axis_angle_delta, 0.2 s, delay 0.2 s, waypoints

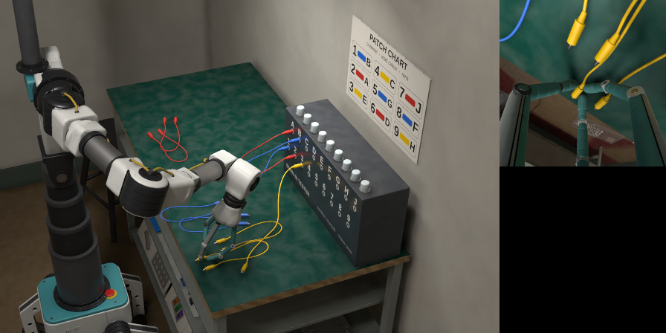R 345 -413 10, -41 2 -91, 11 -99 -7, 14, tips 0 -16 199, 6 5 196, -14 8 199. Base. Camera -80 -1931 1489, 28 76 -59, 94 -35 0

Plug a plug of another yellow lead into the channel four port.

position: -0.4 0.0 -1.4; rotation: 0.14 0.99 0.05 0.4; gripper: 1.4; thumb: 0.0 -0.1 0.0; index: 0.6 0.1 0.3; middle: 0.6 -0.3 0.0
base: 0.0 0.0 0.0
